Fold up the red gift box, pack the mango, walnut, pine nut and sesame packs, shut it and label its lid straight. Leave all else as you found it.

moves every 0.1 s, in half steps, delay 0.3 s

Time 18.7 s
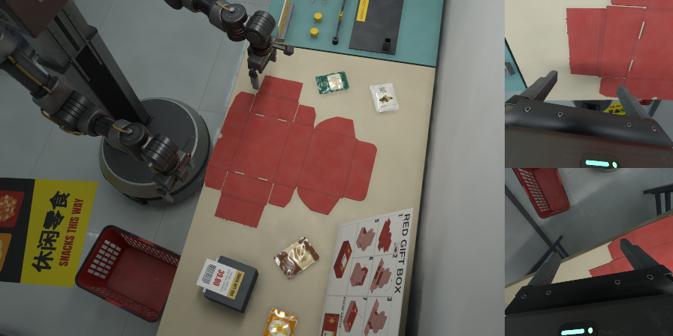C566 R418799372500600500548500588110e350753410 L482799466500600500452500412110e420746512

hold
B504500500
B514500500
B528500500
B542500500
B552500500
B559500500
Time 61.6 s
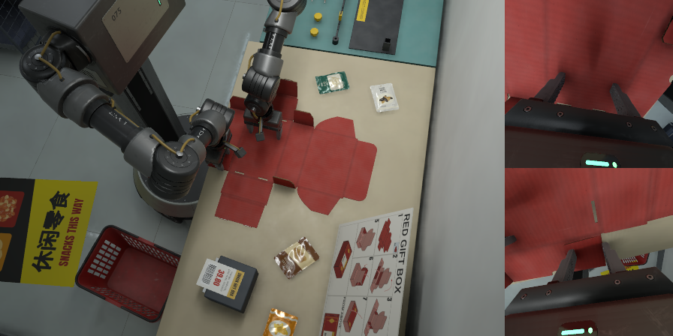C566 R447816397501600500469500405050e435715346 L480819421500600500405500531084e502717467

R478438426e442442438
R490476463e473474474
hold
hold
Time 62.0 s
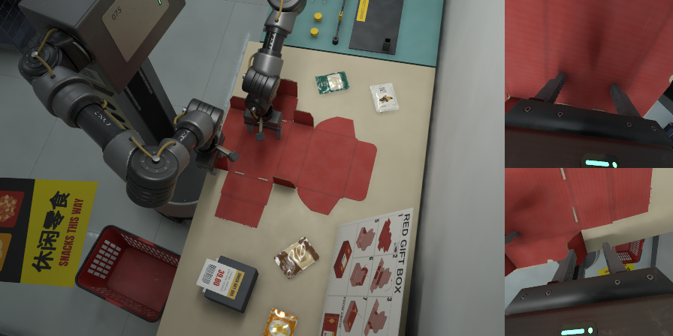C566 R443799384502600500469500405050e426700334 L480819421500600500405500531084e502717467

hold
hold
hold
R509502451501500502460
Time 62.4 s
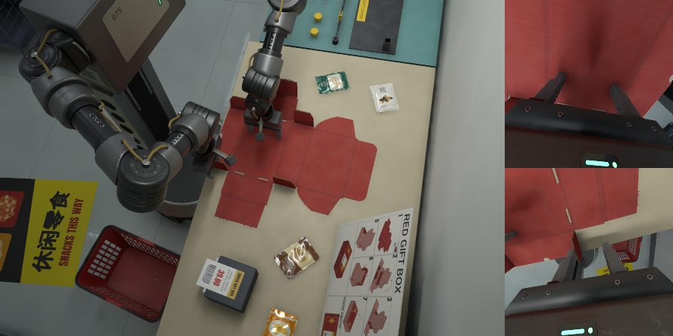C566 R443798383501600499469500405050e425699334 L480819421500600500405500531084e502717467

R519504406501500502460
R528518379500502500460
R536536380502500499470
R542548389
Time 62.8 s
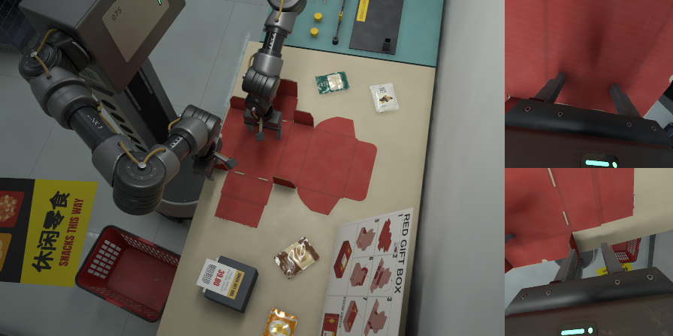C566 R444798375500600500469500405030e419698329 L480819421500600500405500531084e502717467

R545550394500500500500e481520489
R538550408
R533550423
R520556453
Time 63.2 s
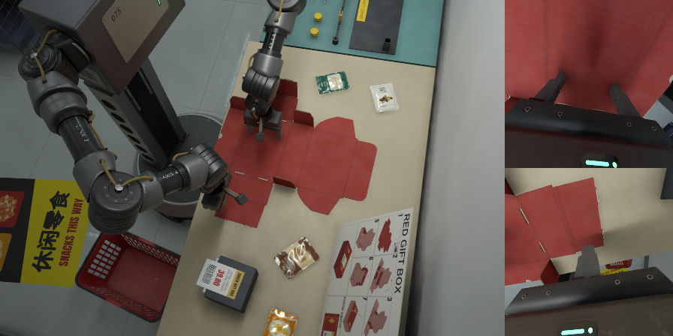C566 R451806353500600501469501405000e411702323 L480819421500600500405500531084e502717467

R513558480
R505546497
R505530504
R506514508
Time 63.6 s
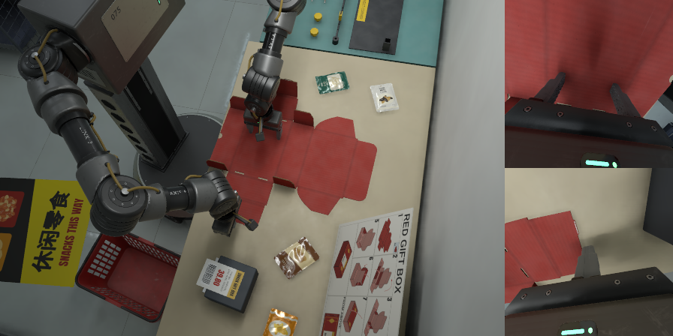C566 R455816343500600500469500405000e412708324 L480819421500600500405500531084e502717467

R507506510
R506506513
R508506512
R508504512
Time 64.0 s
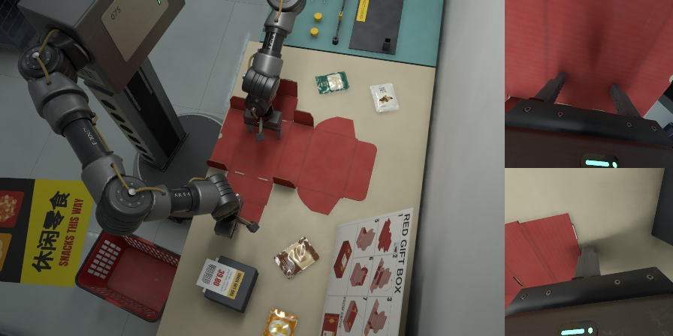C566 R456820344501600500469500405000e413710325 L480819421500600500405500531084e502717467

R507500510
R506496508
R506490508
R506486508
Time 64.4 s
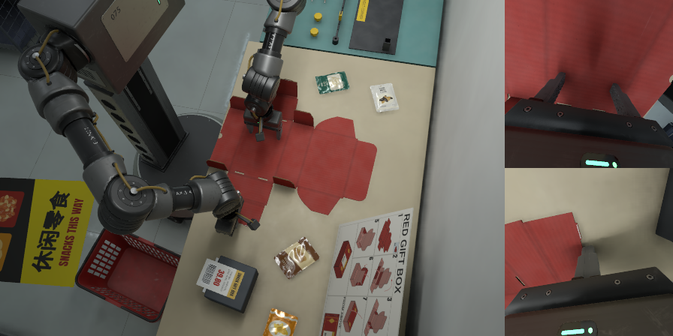C566 R456820345501600499469499405000e413711326 L480819421500600500405500531084e502717467

R507482510
R507476514
R509468518
R512464526
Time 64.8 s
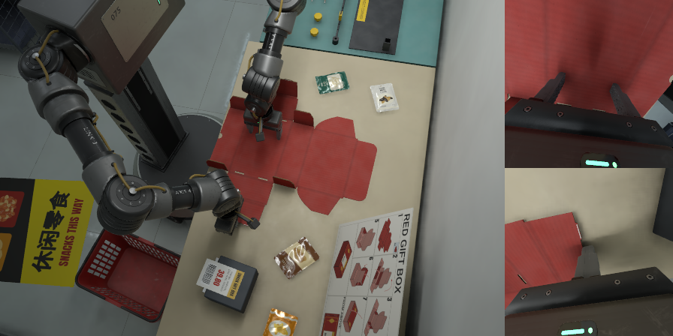C566 R456817345500600499469499405000e413709325 L480819421500600500405500531084e502717467

R515464533503506501500
R517468544503542501500
R520476552503584498500e513498508
R525486560505608497500e518510512
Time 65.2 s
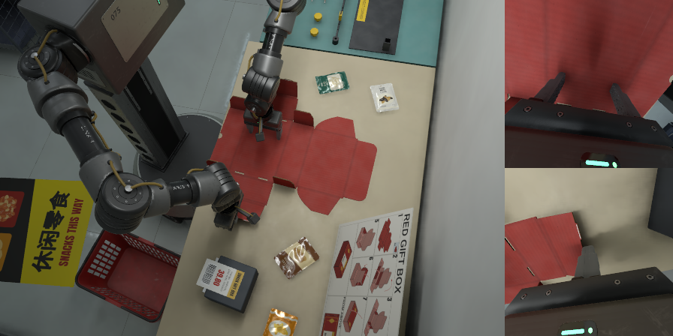C566 R457810347500600498467498405000e414704325 L480819421500600501405500531084e502717467

R526496562503616498500e528522520
R520496549503618501500e524520518
R516500542501616502500
R513504534500616500500
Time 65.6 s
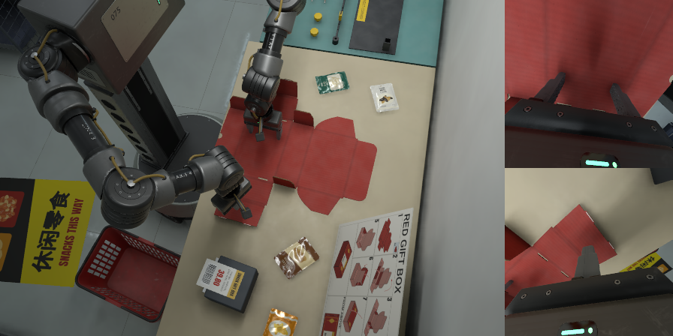C566 R460806358501600499418500443000e418706328 L480819421500600500405500531084e502717467

R514504529500608500500
R507508510500574500500
R500510488
R495516474
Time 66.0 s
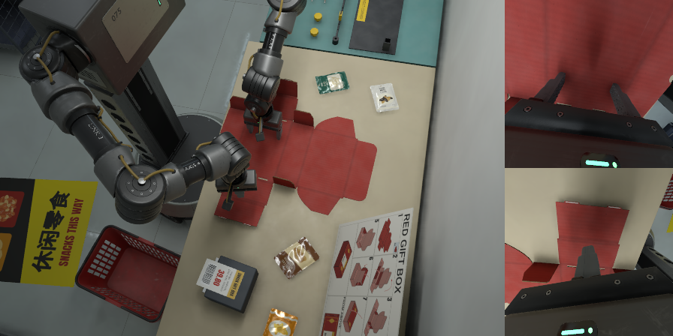C566 R463806365500600499401500517000e421710331 L480819421500600500405500531084e502717467

R494522473
R495532477
R496538483
R499542488
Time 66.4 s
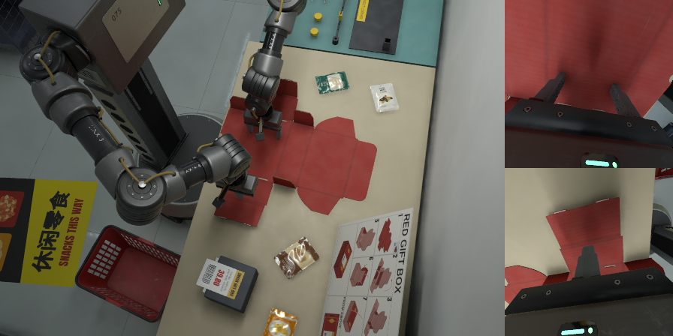C566 R462808362500600499405500531000e419713330 L480819421500600500405500531084e502717467

R503542493
R502538499
R504528502
R503516501
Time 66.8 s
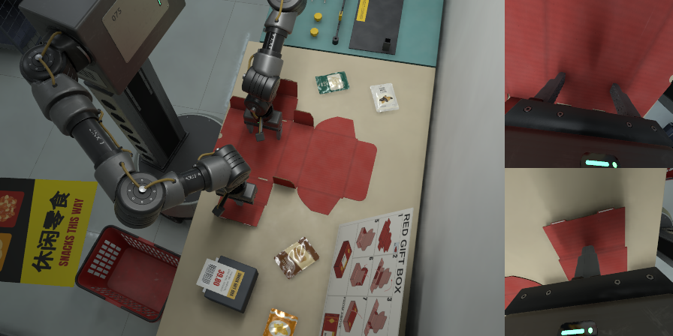C566 R461816360500600499405500531000e418717330 L480819421500600500405500531084e502717467

hold
hold
R499486488501460502500e497474492
R496468479501416502500e496450486
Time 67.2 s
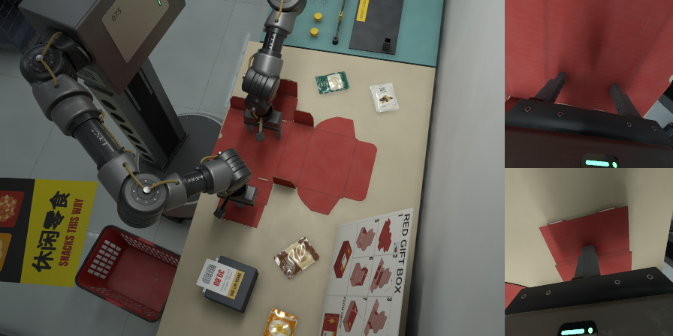C566 R461819360500600499405500531000e419719331 L480819421500600500405500531084e502717467

R494464466502392499500
R490476459502390499500
R487490448500388500500
R486500447501388502500
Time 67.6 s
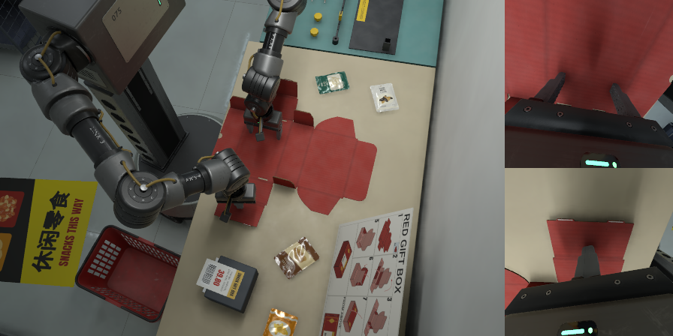C566 R460814357500600499401500486000e418713329 L480819421500600500405500531084e502717467

R485506445501388502500e484474487
R486510449500394500500e478484485
R491524461500424500500e482512490
R495540477500458500500
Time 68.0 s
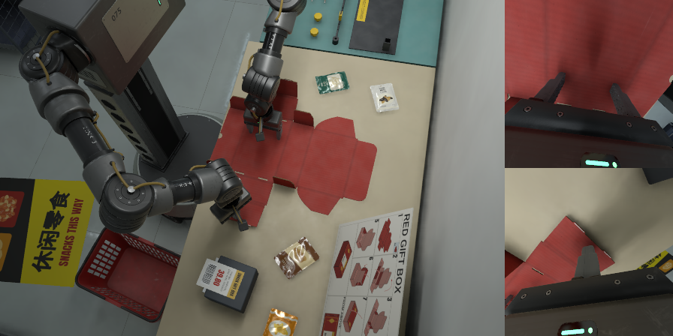C566 R457813347500600500437500422000e413707325 L480819421500600500405500531084e502717467

R500540493500484500500
R503528501
R506514506
R507508510
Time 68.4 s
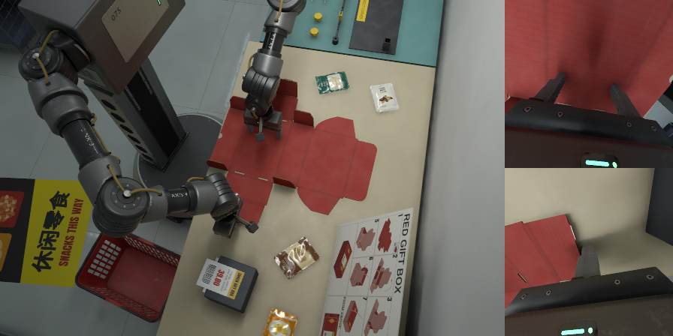C566 R455818342501600500469500405000e411710324 L480819421500600500405500531084e502717467

R508506512
R508506512
R507504510
R506500508
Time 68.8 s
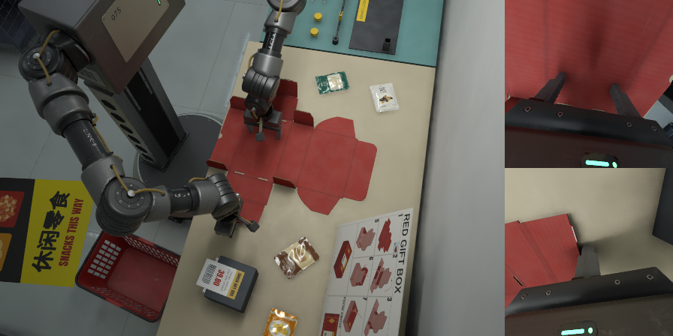C566 R456820344501600499469500405000e412711325 L480819421500600500405500531084e502717467

R505496504
R504490502
R504486502
R504486502
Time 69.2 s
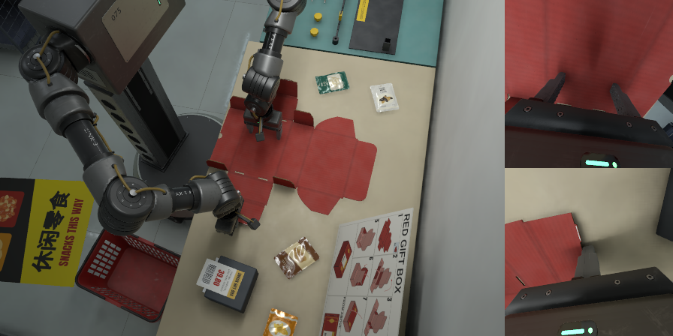C566 R456819345501600499469500405000e413711325 L480819421500600500405500531084e502717467

R504492502
hold
hold
hold
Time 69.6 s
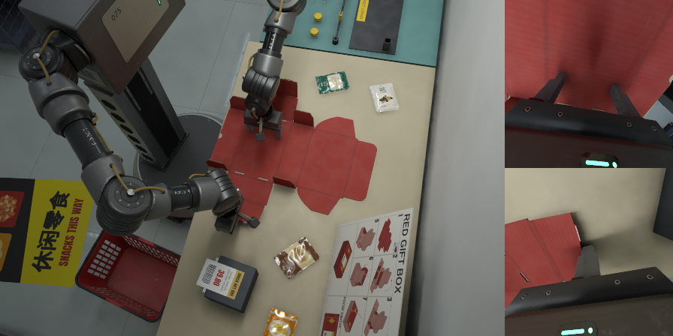C566 R456817345501600499469500405000e412710325 L480819421500600500405500531084e502717467

R506486506
R508472512
R510462519
R512464526500506500500
R515468533500544500500
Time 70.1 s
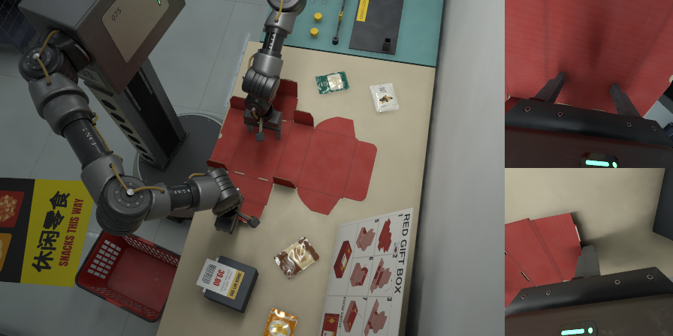C566 R456815346501600499469500405000e413708325 L480819421500600500405500531084e502717467

R516474539503584501500
R522482548502610499500e522506515
R524492554502616499500
R521498551500616500500
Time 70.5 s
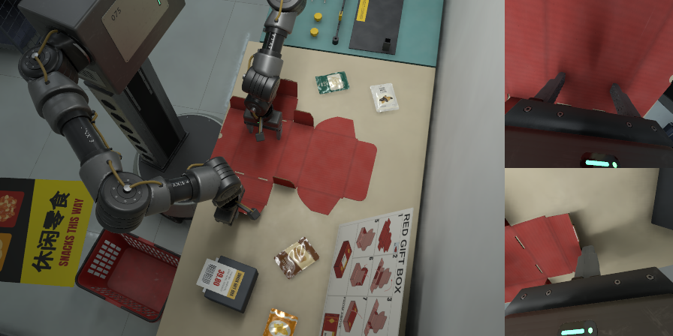C566 R457808351500600499453499412000e414706325 L480819421500600500405500531084e502717467

R520502544501618502500
R517504537501618502500
R515506531500610500500e518522517
R509508511500572500500e507512507
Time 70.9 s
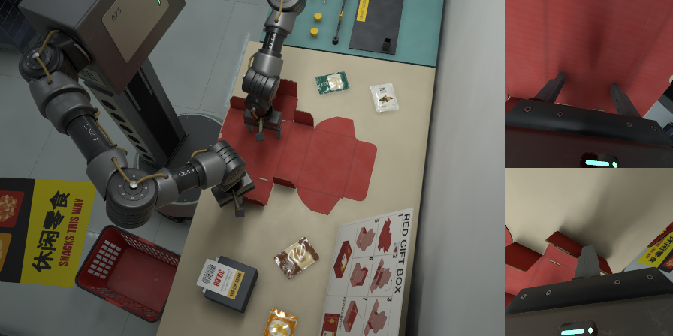C566 R461805361501600499405500470000e419709329 L480819421500600500405500531084e502717467

R503510491500532500500
R496516476
R494524473
R495532477
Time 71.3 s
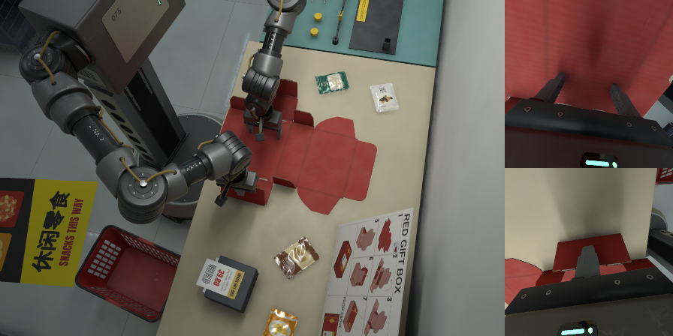C566 R463806365500600499405500530000e420712331 L480819421500600500405500531084e502717467

R499536484
R499540491
R501544494
R502538499
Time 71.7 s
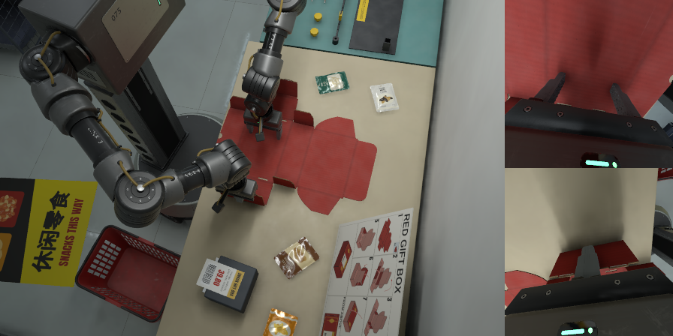C566 R461811361500600499405500531000e418715329 L480819421500600500405500531084e502717467

R503528501
R504516502
hold
hold
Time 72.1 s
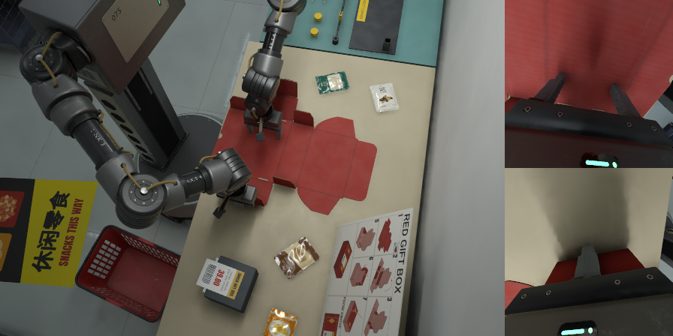C566 R461818360500600499405500531000e418720330 L480819421500600500405500531084e502717467

hold
hold
R502502499500500500500
R503502501
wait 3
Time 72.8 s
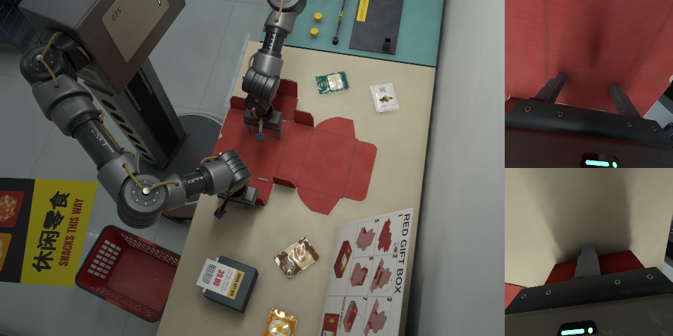C566 R461819360500600499405500531000e418720331 L480819421500600500405500531084e502717467

R505502504
R506502508
R506500508
R506496508
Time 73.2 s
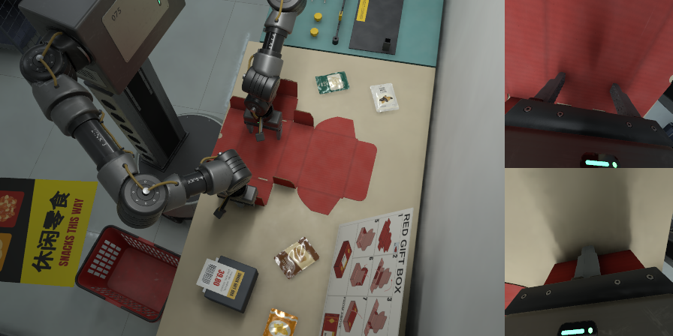C566 R461819361500600499405500531000e418720331 L480819421500600500405500531084e502717467

R506488508
R507480510
R507472514
R509466521
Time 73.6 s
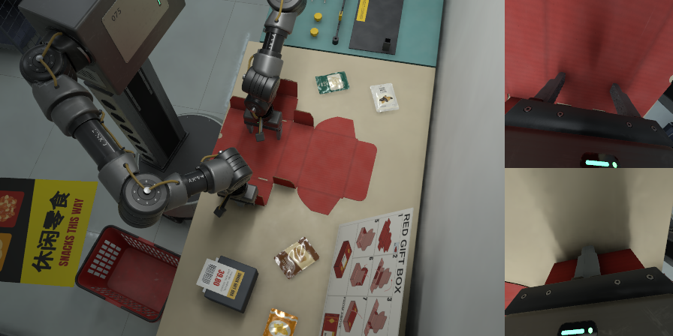C566 R461818361500600498405500531000e419720331 L480819421500600500405500531084e502717467

R512462528
R514462536
R518466546e523474513
R520472552e534470523
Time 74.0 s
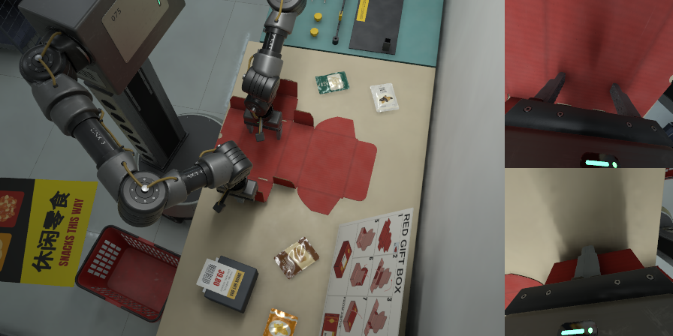C566 R462811363500600498405500531000e420716331 L480819421500600500405500531084e502717467

R521478553e536468526
R520482552e536476529
R517490544e529488526
R514492532
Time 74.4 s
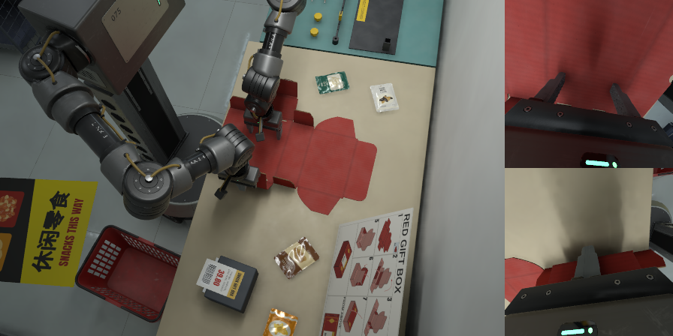C566 R465804372500600499405500531000e426710335 L480819421500600500405500531084e502717467

R506480501
R495462470
R489438450e470434465
R480428451e466422470
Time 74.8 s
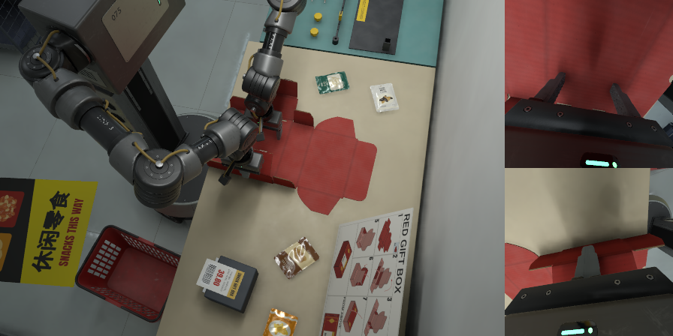C566 R467802378500600499405500531000e430708338 L480819421500600500405500531084e502717467

R461434480e468430473
R438454515e475444483
R425482540e489464495
R422510549e501494502
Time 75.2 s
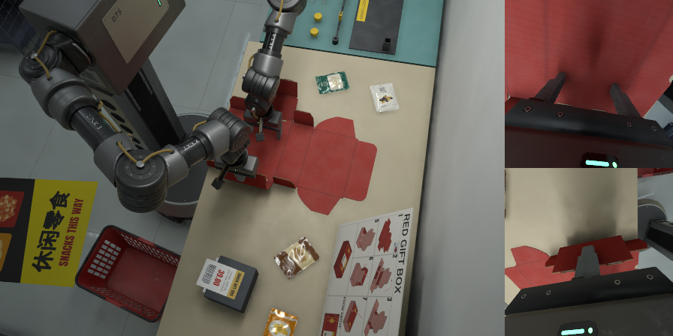C566 R462789371500600499405501531000e423695332 L480819421500600500405500531084e502717467

R430528553
R435544555
R436552556
R438552555
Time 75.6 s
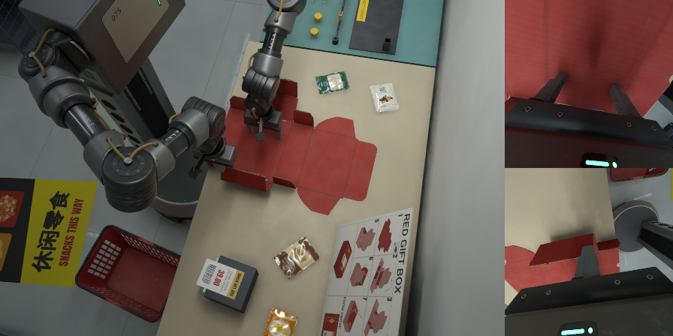C566 R447788380501600499405501531000e423692332 L480819421500600500405500531084e502717467

R436552556
R443548552
R463532534
Re512514514
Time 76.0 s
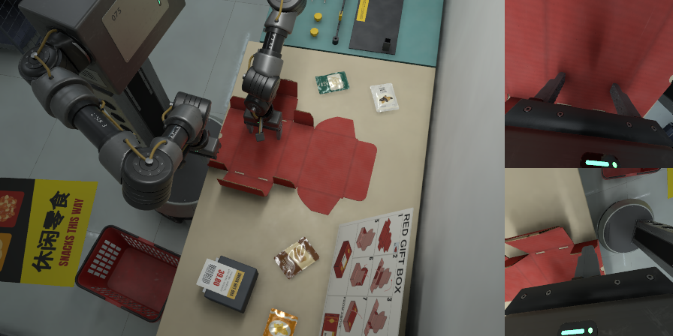C566 R434798391500600499405500531000e429703337 L480819421500600500405500531084e502717467

hold
hold
R503502498
R509508496
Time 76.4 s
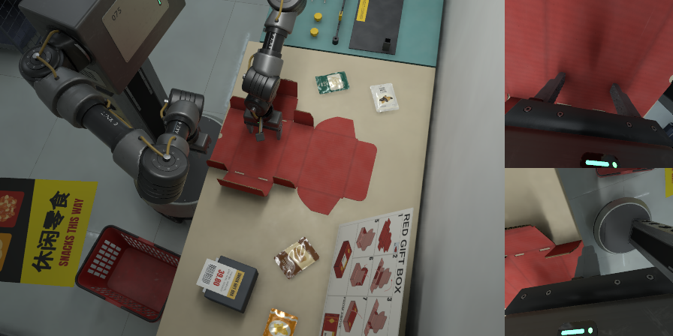C566 R429802396500600499405500531000e432708341 L480819421500600500405500531084e502717467

R519516492
R523520492
R521520491
R519514492
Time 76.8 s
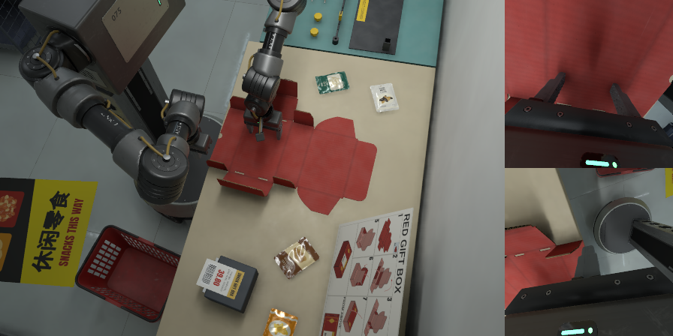C566 R430803395500600499405500531000e432709341 L480819421500600500405500531084e502717467

R517508493501500502500
R517500493502500503500
R519492492502500506500
R527486490504500509500
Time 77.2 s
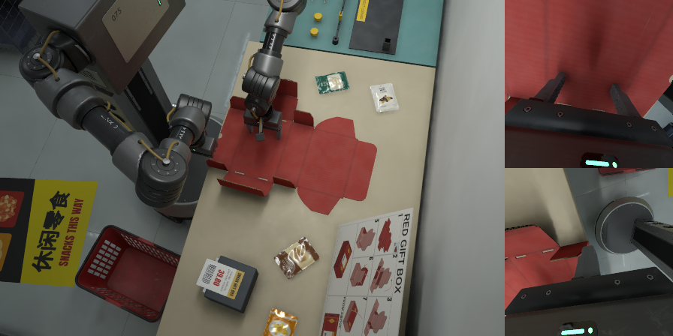C566 R433806394499600499405500531000e431710340 L480819421500600500405500531084e502717467

R536482489504500514500
R545480485505500516500
R556480482505500518500
R561486479506502520500e513476513
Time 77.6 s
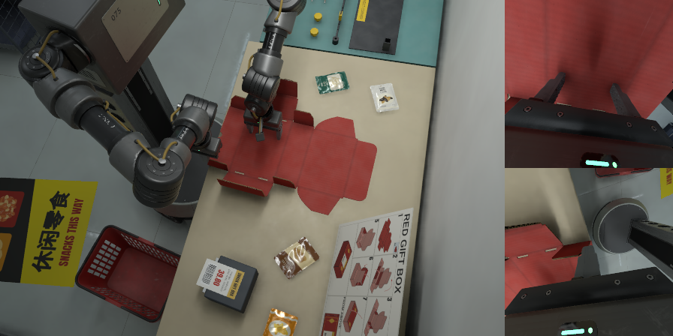C566 R437803393492600502405492531000e430707339 L480819421500600500405500531084e502717467

R567492478507502522500e522482522
R567502478509500521500e528492527
R564514477506500520500
R558522479506500520500
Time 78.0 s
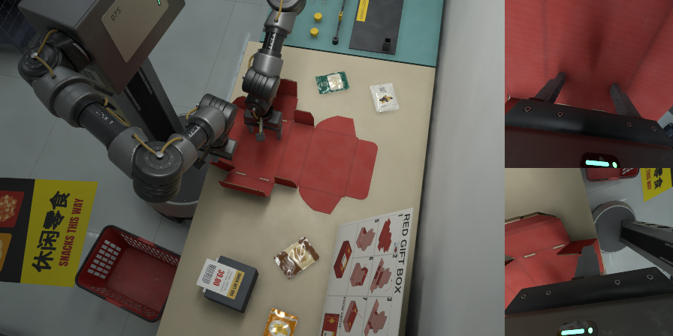C566 R446798390478597506407477530000e433702341 L480819421500600500405500530084e502717467

R550530481506500520500
R541532485507500517500
R530532487504500514500
R513518494502498506500
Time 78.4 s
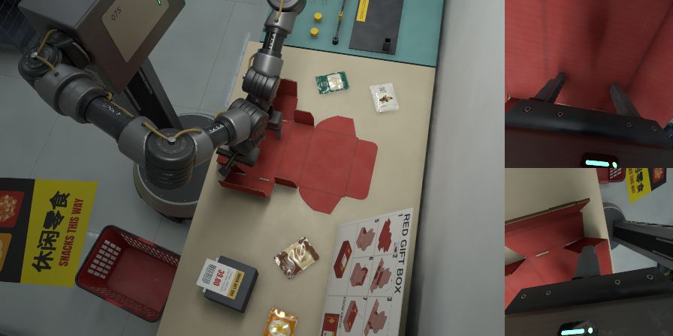C566 R458799386465593511412463529000e439703349 L480819421500600500405500530084e502717467

R494492502498498494500
R505470497495500484500
R546458482493500478500
R586464470493500476500
